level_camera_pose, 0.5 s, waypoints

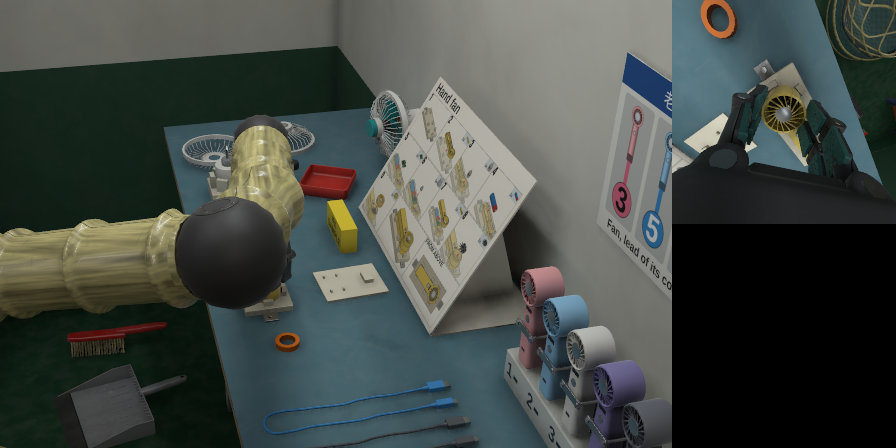R -105 867 1306, -1 100 0, -83 -1 55, 52. Base. Camera 929, 1 51 86, 100 -2 0
R474717576499600500417499555052 B500500500

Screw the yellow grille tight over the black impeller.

R473717576500600500443499582050
